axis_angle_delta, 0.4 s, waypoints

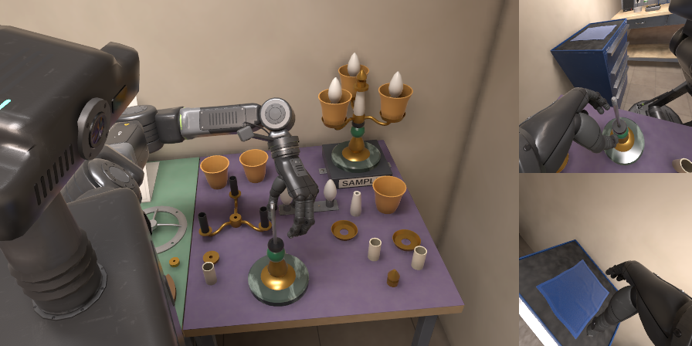R 339 -518 510, 0 0 -100, 100 0 0, 96, tips 15 -12 123, 21 106 124, 4 106 125, -13 107 122, -28 104 102. L 321 277 172, -39 -13 -91, -34 94 2, 50, tips 15 -14 125, 24 -79 125, 6 -79 126, -10 -42 63, -21 -39 58. Base. Camera 91 -308 811, 24 74 -62, 93 -37 -8

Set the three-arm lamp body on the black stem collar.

right position: -0.1 0.0 0.0; rotation: 0.01 1.00 -0.06 0.3
left position: 0.1 0.1 0.4; gripper: 5.0; thumb: 0.0 0.3 0.1; index: -0.1 -0.4 0.1; middle: 0.0 0.6 -0.3; ring: 0.0 0.1 0.2; little: 0.0 0.0 0.2
base: 0.0 0.0 0.0
